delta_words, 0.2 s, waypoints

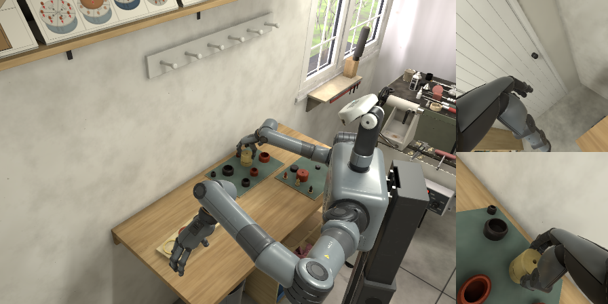R 119 1223 1611, 0 100 0, -88 0 48, 51, tips 16 13 123, 27 80 125, 6 81 124, -14 43 57. L -95 939 747, 0 100 1, 74 -1 67, 96, tips 17 13 122, 29 -106 123, 6 -107 125, -18 -107 121. Camera 2169, 1 60 80, 100 -2 0

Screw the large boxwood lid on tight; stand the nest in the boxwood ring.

R down 5 near 2 cw 29 close 15t505538490i499480497m500481495r500500500 L away 1
